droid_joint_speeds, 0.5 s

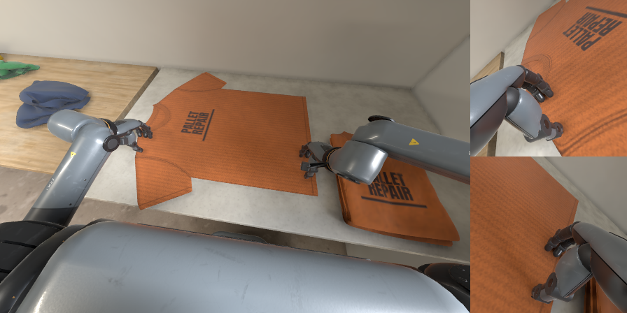R joints 36 93 -46 140 -131 62 -109, 413 -197 17, 0 1 -100, 100 0 0, 65, tips 17 6 124, 27 87 125, 6 87 124, -16 87 121. L joints -24 45 17 136 42 -73 16, 427 401 18, 1 0 -100, -100 0 -1, 49, tips 17 -16 124, 27 -80 125, 6 -82 124, -16 -80 121. Torso joints 549. Base. Head 8 58. Camera 118 10 490, 53 7 -85, 14 -99 0

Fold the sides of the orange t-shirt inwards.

[0.00, 0.00, 0.00, 0.00, 0.00, 0.00, 0.00, 0.33, 0.001, 0.002, -0.001, 0.000, 0.000, 0.000, 0.000, 0.000, 0.000, 0.000, 0.000, 0.000, 0.00, 0.00, 0.00, 0.00, 0.00, 0.00, 0.00, 0.54, 0.000, 0.000, 0.000, -0.001, 0.005, 0.002, 0.000, 0.007, 0.000, 0.000, 0.010, 0.000, 0.000, 0.000, 0.000, 0.000, 0.00, 0.00]
